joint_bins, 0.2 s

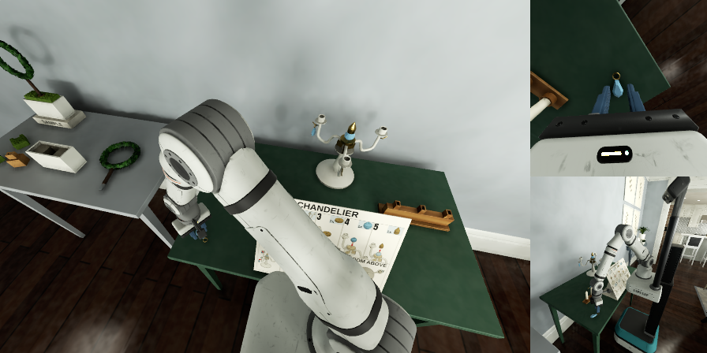R joints -66 46 108 0 26 10, 267 471 831, 0 1 -100, -83 56 0, 30. Torso joints 546. Base. Head 13 52. Camera -3 167 1570, 60 14 -78, 23 -97 0

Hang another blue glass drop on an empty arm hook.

127 129 128 128 128 129 70 128 128 128 128 128 128
